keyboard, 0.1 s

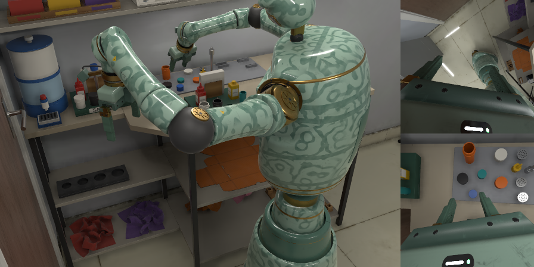R -118 750 1645, -27 87 41, 81 -3 59, 55. L -212 565 895, 0 100 0, 39 0 92, 110. Base. Camera 889, -2 56 83, 100 3 0

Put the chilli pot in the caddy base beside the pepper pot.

R> a11 f5 w21 i1 j1
